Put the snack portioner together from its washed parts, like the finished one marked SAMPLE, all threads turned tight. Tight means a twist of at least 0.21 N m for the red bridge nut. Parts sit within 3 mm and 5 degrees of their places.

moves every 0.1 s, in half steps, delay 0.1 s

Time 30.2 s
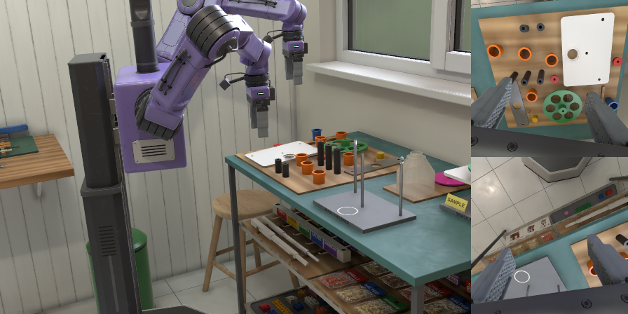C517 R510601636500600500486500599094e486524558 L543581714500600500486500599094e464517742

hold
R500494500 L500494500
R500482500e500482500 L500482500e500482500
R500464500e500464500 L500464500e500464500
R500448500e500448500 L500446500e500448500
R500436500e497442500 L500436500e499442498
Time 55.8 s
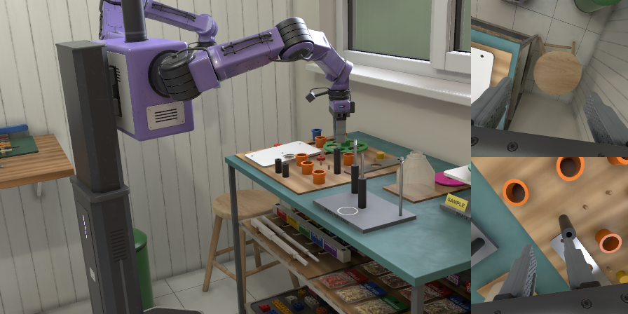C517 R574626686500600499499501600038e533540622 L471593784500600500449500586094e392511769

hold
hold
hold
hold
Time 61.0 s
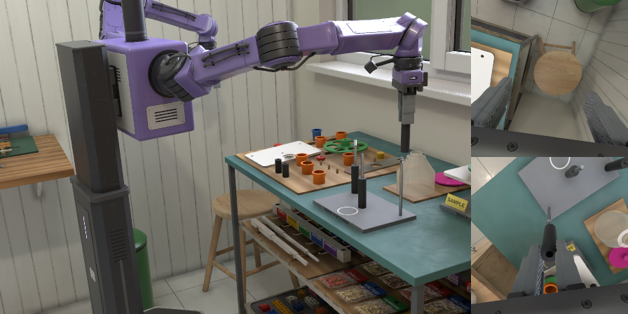C517 R600589596501600500499500600019e521534566 L471593784500600500449500586094e392511770

hold
hold
R494508502498500501500
R488514504497500500500
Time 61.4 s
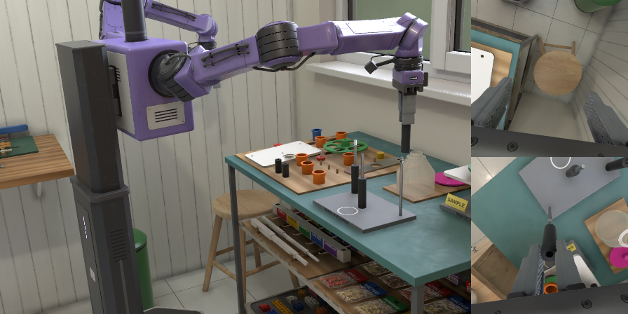C517 R600590595500600500499500600019e521534566 L471593784500600500449500586094e392511770

R485518503
R488518501
R494518499
R497516500
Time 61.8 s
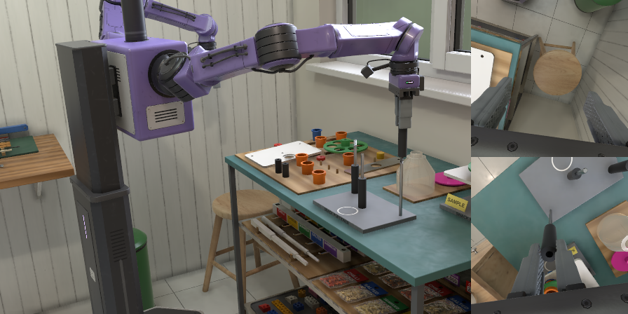C517 R598593596501600499500501600019e520535564 L471593784500600500449500586094e392511770

R500512500
hold
hold
hold
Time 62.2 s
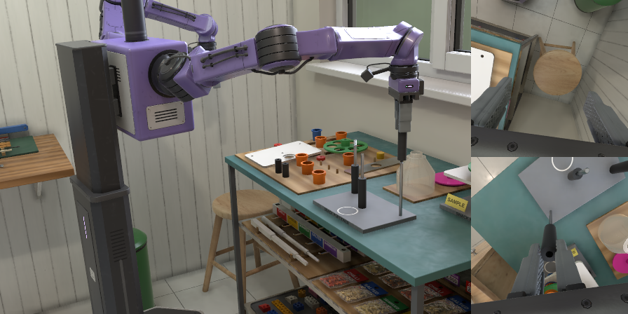C517 R598594596501600499500501600019e521535564 L471593784500600500449500586094e392511770

hold
hold
R498498501
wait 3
R498522501
R500546500
R500572500
R500584500
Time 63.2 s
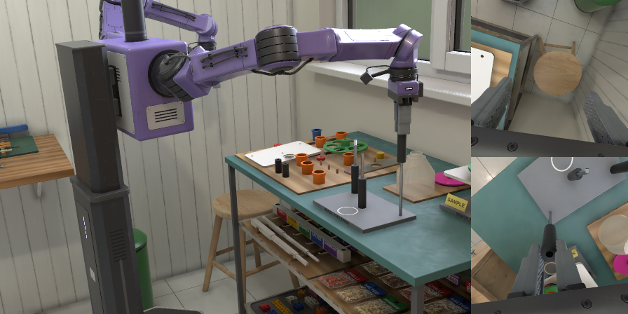C517 R598600596501600499500501600019e521537564 L471593784500600500449500586094e392511770

R499592498e508526501
R499592498e510528503
R498592501e513528508
R498592501e513526511
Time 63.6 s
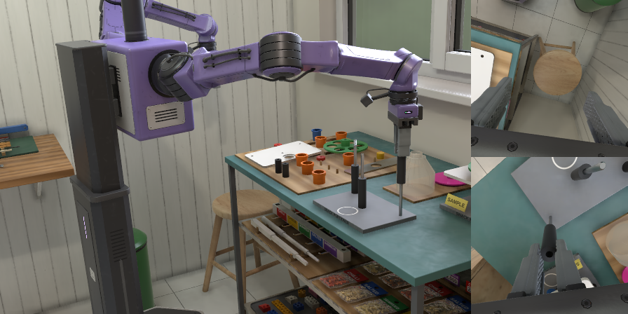C517 R598614596500600499500501600019e523541565 L471593784500600500449500586094e392511770

R500586500e515526514
R499578498
R499560498
R499542498499500498512
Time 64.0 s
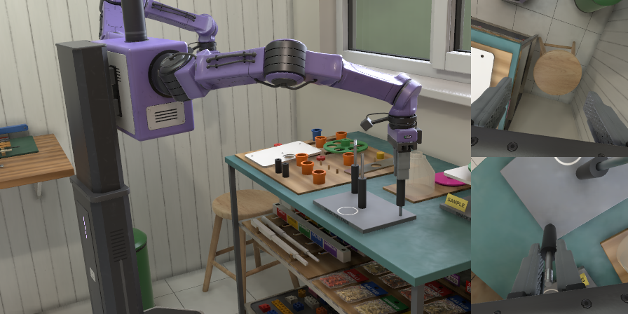C517 R598630596501600499500501600019e525545567 L471593784500600500449500586094e392511770

R498522501
R498510501
hold
hold
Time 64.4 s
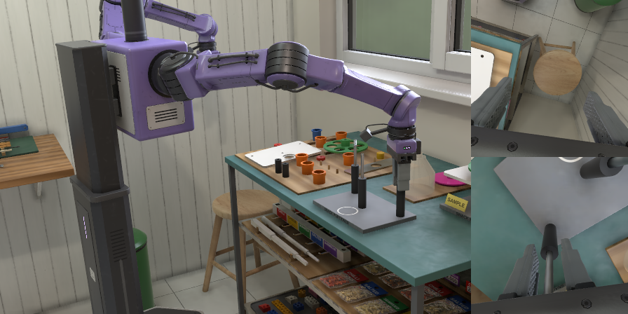C517 R598633596501600498500502600031e526545568 L471593784500600500449500586094e392511770

hold
R500474500
R500444500
R500408500
R498386504
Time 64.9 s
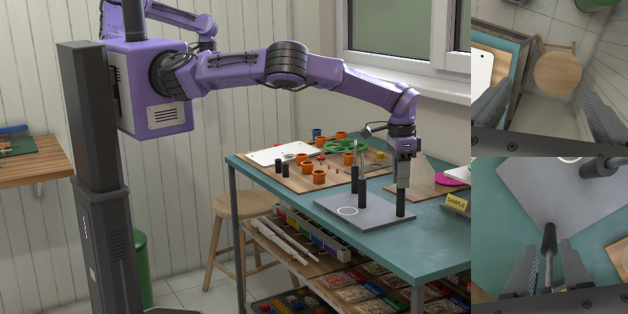C517 R598628596501600498499502600031e524543566 L471593784500600500449500586094e392511770

R488384528501498502500e482468486
R477398556501496502500e488472494
R463434589501492502500e497472507
R455468609498490501500e507476520
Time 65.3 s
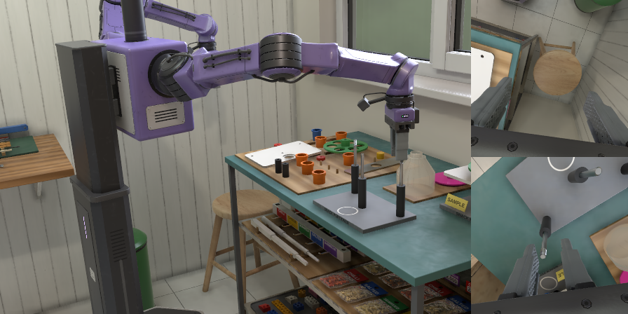C517 R596609601501600499498501600031e522538565 L471593783500600500449500586094e392511769

R449492624498490501500
R447500628500490500500
R446502630501490502500
R445504629503488500500e521478554
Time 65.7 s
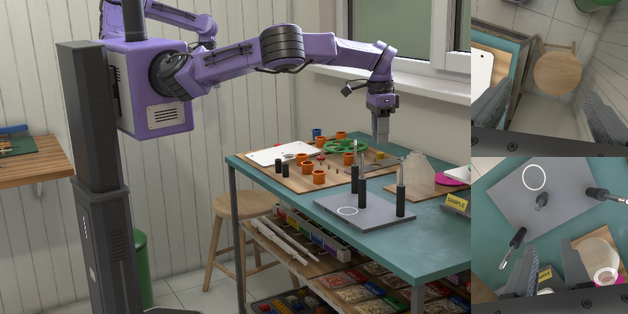C517 R587607622501600498492502600031e524533571 L471593784500600500449500586094e392511770

R445506629503488500500e523480560
R445508629501488502500e522482565
R447512628501490502500e523482577
R447520628501490502500e523488582
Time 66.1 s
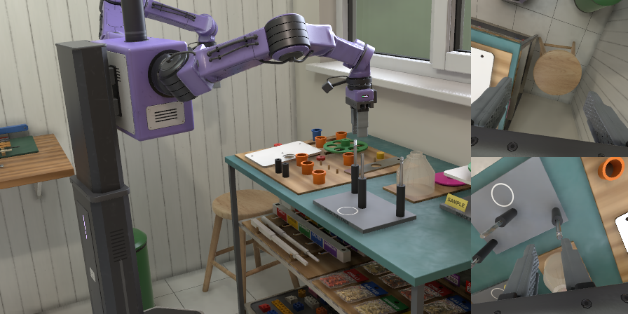C517 R578608643501600499485502599031e528530582 L471593784500600500449500586094e392511770

R448530626503488500500e522498585
R447538625503488500500e520504589
R448544622503488500500e518510596
R449548621502490499500e513512599
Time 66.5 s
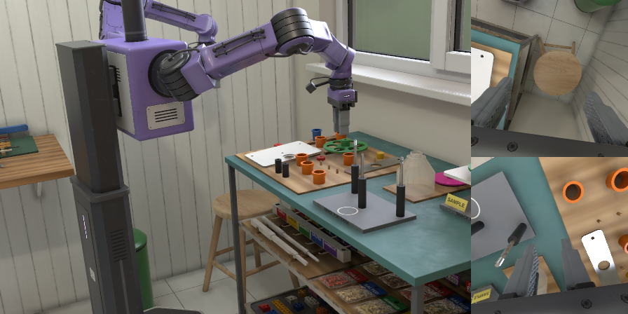C517 R569613664500600499479501598031e532530598 L471593784500600500449500586094e392511769

R449548621502490499500e509520602
R449548621502490499500e505526605
R449548621503490500500e499532607
R451550620501490502500e491540607
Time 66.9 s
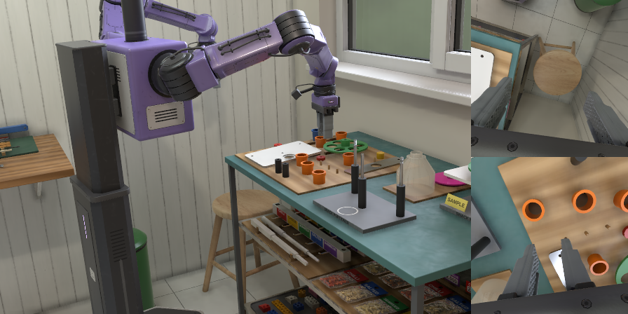C517 R560621685501600499473501596031e533533616 L471593784500600500449500586094e392511769

R452550621503490500500e485546609
R452550621502490499500e478554610
R450548622502490499500
R451548620502490499500
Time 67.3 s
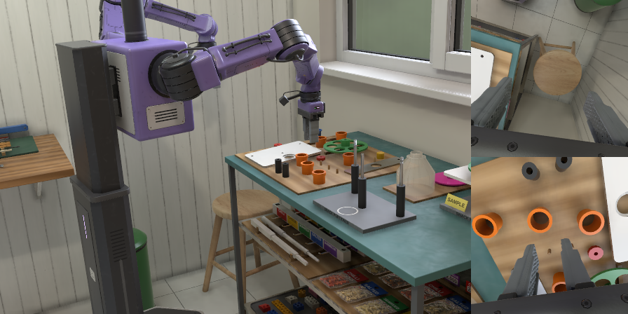C517 R552630705500600499468501595031e529542635 L471593784500600500449500586094e392511769

R452552618503488500500
R455556609503490500500
R467560581502492499500
R481558548
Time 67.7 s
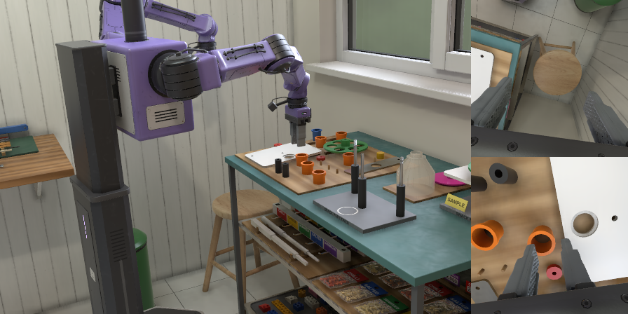C517 R543639724499600499462500592031e520554652 L471593784500600500449500586094e392511769

R495542521
R502522506
hold
hold
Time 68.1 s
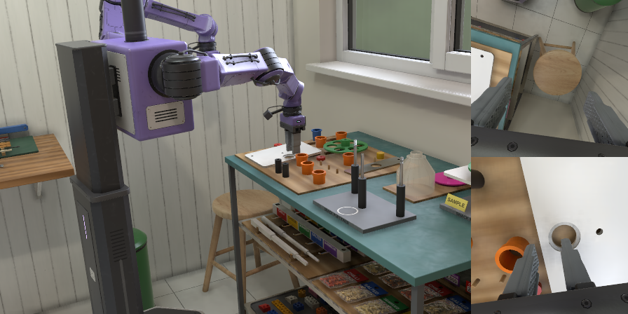C517 R542646729500600500461500592031e516559655 L471593784500600500449500586094e392511769

hold
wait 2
R503500498
hold
R502500499
